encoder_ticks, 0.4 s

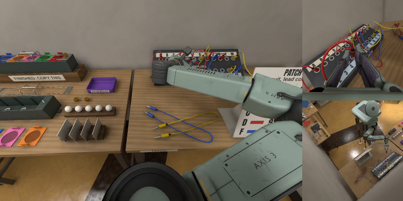R joints 76 110 -84 130 -145 93 119, 758 -207 1022, 72 -64 -26, -69 -65 -32, 15. Torso joints 582. Base. Head -2 47. Camera 235 -3 1312, 68 -2 -73, -3 -100 0
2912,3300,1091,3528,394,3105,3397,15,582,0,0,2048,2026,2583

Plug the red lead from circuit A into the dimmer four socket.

2903,3269,1087,3480,369,3036,3388,0,582,0,0,2048,2026,2583
